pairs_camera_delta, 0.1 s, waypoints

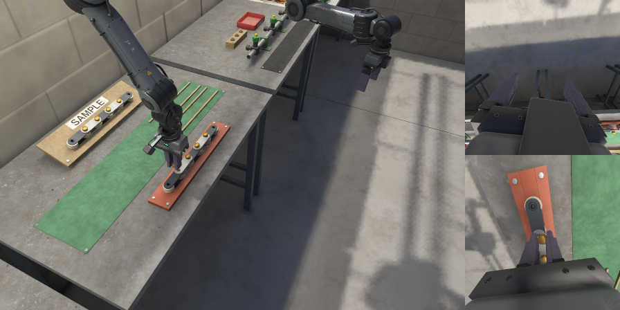R -190 28 1089, -3 71 71, -91 -32 28, 18. L 510 -275 1254, -2 71 71, -65 53 -54, 94. Base. Camera 1726, 2 -71 -71

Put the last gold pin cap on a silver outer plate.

R: position x=+10 y=+3 z=+5 rotation rx=-0.1 ry=+0.7 rz=+0.1 grip=-18 | L: position x=+0 y=+0 z=+0 | base forward=+0 left=+0 turn_left=+0.0
